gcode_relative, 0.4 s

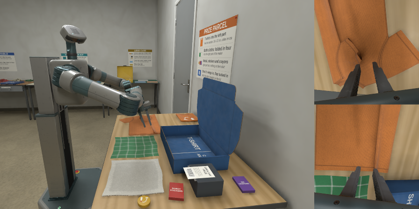R 557 -101 832, 30 0 -95, 95 0 30, 34. L 479 210 830, 28 0 -96, -96 0 -28, 34. Base. Camera 463 -1284 1302, 13 96 -26, 99 -13 1

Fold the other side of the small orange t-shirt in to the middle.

T1 G91 G1 X-43.7 Y0.0 Z5.9 A-0.1 B8.7 C0.0 S34.1
T2 G91 G1 X-39.3 Y-0.1 Z7.2 A-0.1 B9.2 C0.0 S34.2
